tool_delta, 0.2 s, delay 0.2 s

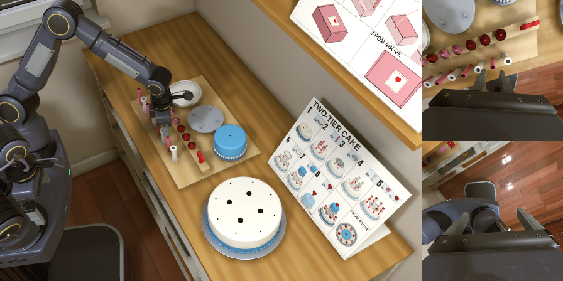R -430 906 534, 0 100 0, 14 0 -99, 110. L -166 1102 925, 1 100 0, 10 0 -100, 30. Base. Camera 1238, -1 78 62, 100 1 0

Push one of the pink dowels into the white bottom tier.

R500500500500500500500 L501500533499500500500
